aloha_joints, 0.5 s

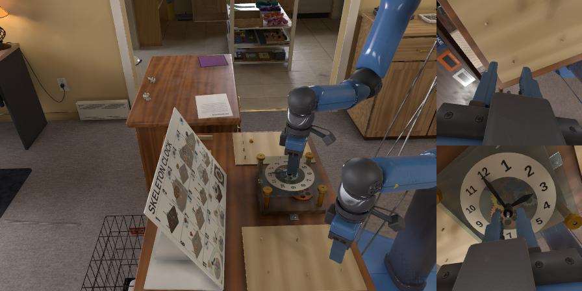R joints -38 13 93 0 -106 61, 420 52 107, 0 0 -100, -38 -92 0, 22. L joints 23 -6 113 0 -107 -60, 367 339 92, 0 0 -100, -60 -80 0, 35. Torso joints 759. Base. Camera 644 834 752, 0 -81 -58, -100 2 -2
[0.407, -0.109, 1.974, 0.000, -1.863, -1.050, 0.37, -0.670, 0.227, 1.626, -0.003, -1.855, 1.061, 0.24, 0.759, 0.000, 0.000, 0.000]

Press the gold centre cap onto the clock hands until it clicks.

[0.406, -0.109, 1.975, 0.000, -1.863, -1.049, 0.37, -0.490, 0.179, 1.732, -0.002, -1.912, 1.064, 0.27, 0.759, 0.000, 0.000, 0.000]
